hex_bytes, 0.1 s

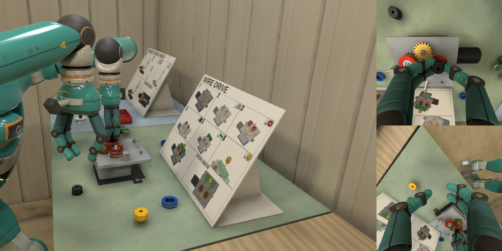R -207 277 592, -1 100 -1, -96 0 29, 28, tips 0 -23 146, 12 22 147, -12 22 147. L -210 334 852, -1 100 0, -34 0 94, 15, tips 0 17 145, 12 -16 146, -12 -15 146. Base. Camera 444, 1 33 94, 100 -4 0

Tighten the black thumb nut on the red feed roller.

800800800800800800C588008008008008008008008008008067FF8018047FE77DFF78008228148007E880B8007E380A800800800
